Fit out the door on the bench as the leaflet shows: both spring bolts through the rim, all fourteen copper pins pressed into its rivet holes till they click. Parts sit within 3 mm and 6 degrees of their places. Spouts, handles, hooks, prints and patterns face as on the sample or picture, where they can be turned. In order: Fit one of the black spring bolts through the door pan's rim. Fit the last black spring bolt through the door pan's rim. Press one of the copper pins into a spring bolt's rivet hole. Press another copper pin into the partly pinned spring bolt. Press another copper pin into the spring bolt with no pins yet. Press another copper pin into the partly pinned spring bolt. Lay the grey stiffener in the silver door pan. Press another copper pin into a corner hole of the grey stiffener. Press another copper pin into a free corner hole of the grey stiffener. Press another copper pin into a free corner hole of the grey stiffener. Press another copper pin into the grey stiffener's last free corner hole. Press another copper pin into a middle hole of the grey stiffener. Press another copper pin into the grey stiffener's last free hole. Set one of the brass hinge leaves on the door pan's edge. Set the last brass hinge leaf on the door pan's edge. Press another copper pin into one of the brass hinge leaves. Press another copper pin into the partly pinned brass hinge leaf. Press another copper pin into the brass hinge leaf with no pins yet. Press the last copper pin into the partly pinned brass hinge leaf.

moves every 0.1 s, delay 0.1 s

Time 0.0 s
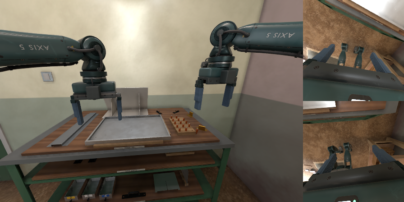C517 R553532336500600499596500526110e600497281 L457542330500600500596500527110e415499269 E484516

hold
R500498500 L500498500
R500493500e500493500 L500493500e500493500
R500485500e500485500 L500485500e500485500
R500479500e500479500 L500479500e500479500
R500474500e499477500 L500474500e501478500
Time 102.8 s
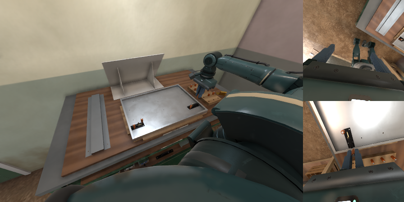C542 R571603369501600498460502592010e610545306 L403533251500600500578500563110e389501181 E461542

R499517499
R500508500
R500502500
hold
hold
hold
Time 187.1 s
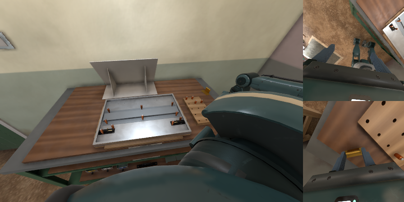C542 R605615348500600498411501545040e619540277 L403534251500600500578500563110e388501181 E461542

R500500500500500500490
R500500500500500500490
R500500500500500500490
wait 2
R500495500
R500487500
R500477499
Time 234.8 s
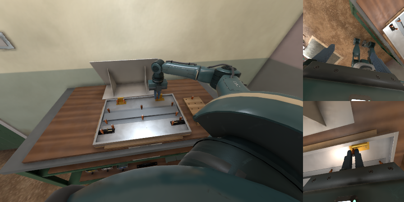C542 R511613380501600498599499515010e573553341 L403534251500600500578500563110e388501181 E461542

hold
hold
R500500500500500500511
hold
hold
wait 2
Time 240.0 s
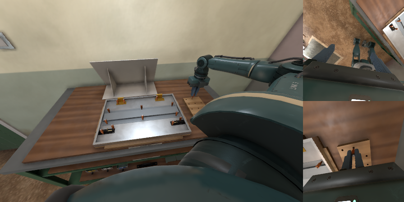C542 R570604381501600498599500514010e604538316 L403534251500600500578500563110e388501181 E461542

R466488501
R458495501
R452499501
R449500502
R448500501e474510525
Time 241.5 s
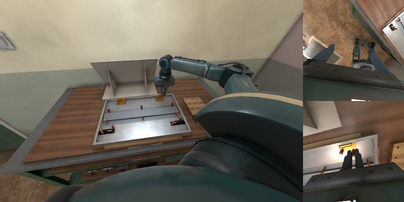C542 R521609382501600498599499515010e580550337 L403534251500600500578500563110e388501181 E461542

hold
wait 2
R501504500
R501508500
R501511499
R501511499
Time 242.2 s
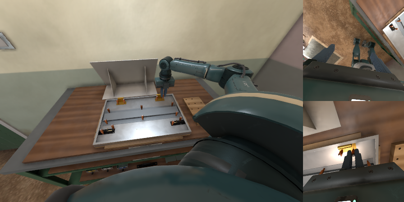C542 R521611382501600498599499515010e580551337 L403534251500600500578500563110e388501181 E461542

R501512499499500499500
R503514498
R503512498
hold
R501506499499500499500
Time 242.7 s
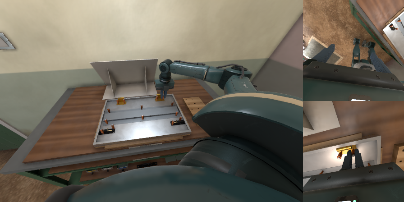C542 R521614382501600499599499514010e580552338 L403534251500600500578500563110e388501181 E461542

R500502500
R500501500500500500500
hold
R500501500500500500500
hold
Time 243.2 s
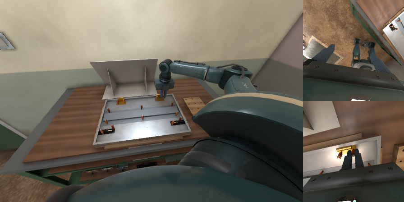C542 R521613382501600499599499514010e579552337 L403534251500600500578500563110e388501181 E461542

hold
R500501500500500500520
hold
R500500500
hold
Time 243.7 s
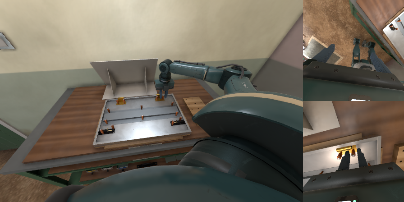C542 R521614382501600498599499514030e579552337 L403534251500600500578500563110e388501181 E461542

hold
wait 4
R500498500
R500492500
R500484500
R500473500
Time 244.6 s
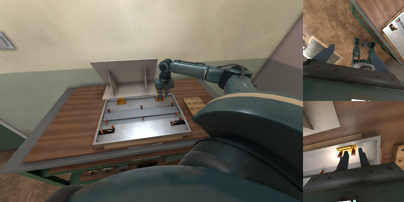C542 R521611382501600498599499514030e580551337 L403534251500600500578500563110e388501181 E461542

R501461500
R501454499
R500453499
R500460500
R500471500
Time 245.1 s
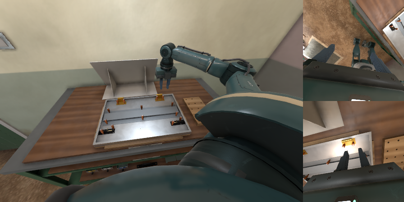C542 R521588382501600499599499515030e579546338 L403534251500600500578500563110e388501181 E461542

R500483500
R500493500
hold
hold
hold
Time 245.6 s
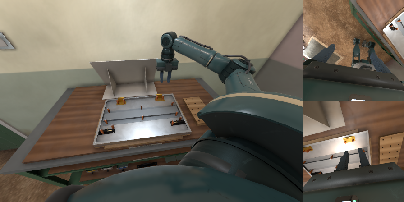C542 R521583382501600498599499515030e578545339 L403534251500600500578500563110e388501181 E461542

hold
hold
hold
hold
hold
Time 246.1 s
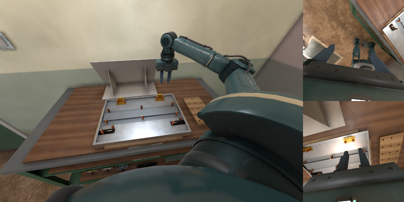C542 R521583382501600498599499515030e578545339 L403534251500600500578500563110e388501181 E461542

hold
hold
hold
hold
hold
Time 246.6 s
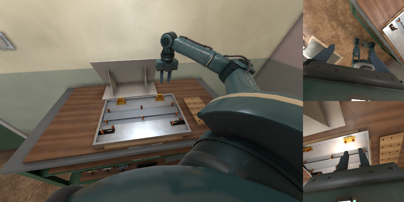C542 R521583382501600498599499515030e578545339 L403534251500600500578500563110e388501181 E461542

done
